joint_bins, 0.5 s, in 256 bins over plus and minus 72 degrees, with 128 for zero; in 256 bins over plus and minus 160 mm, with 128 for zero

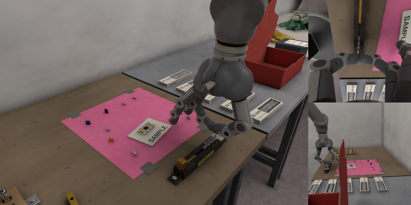R joints -23 18 -5 127 -10 38 18, 464 129 52, 5 -1 -100, 99 -16 5, 0, tips 0 -13 157, 30 94 176, 0 9 159, -30 95 176. Torso joints 687. Base. Camera 316 577 379, 50 -71 -49, -82 -58 0

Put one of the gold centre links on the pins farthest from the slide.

129 129 129 128 129 126 127 0 128 128 128 128 128 128 128 128 128 128 128 128 128 128 128 128
